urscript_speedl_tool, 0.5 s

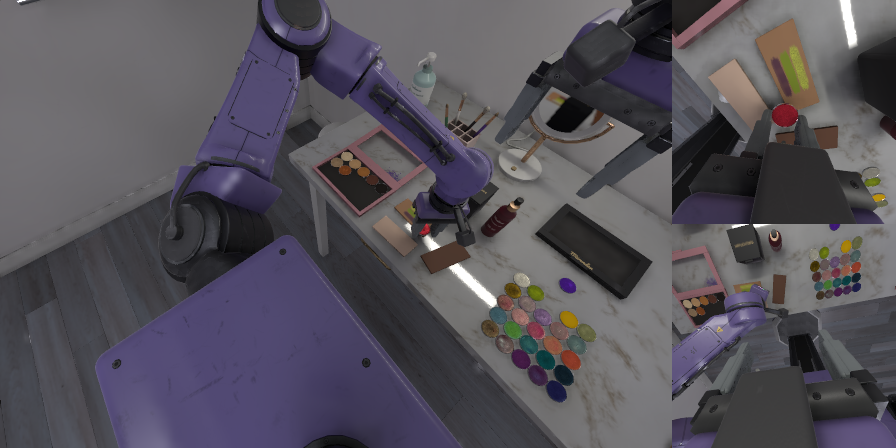R 243 226 219, 0 100 0, 62 0 -78, 94. L 209 556 299, -3 100 1, 100 3 2, 35. Camera 599, 0 87 49, 100 0 0

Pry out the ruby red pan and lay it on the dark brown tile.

speedl(in_tool([0.000, 0.000, 0.000, 0.00, 0.00, 0.00]), a=5) # right
rq_move(0) # right
speedl(in_tool([-0.085, 0.072, 0.018, -0.04, 0.00, -0.06]), a=5) # left
rq_move(176) # left
